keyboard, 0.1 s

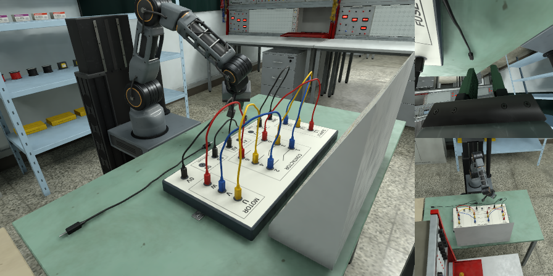R 87 336 908, 3 81 59, -100 -1 7, 28. Base. Camera 431, -2 46 89, 100 5 0

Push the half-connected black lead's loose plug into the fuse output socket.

> d6 f9 w6 i3 e3
